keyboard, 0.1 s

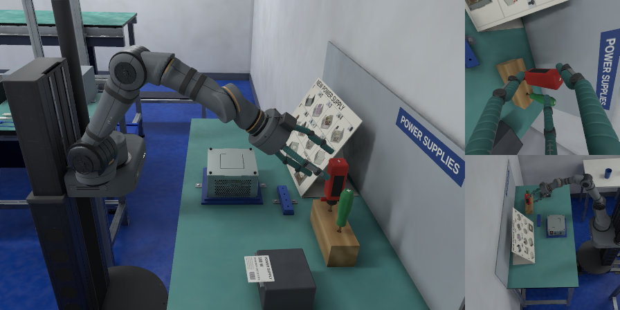R 241 484 833, 82 57 4, 47 -71 52, 80. Base. Camera 688, 1 48 88, 100 -3 0

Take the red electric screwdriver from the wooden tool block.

> d6 f4 e1 j1 x4
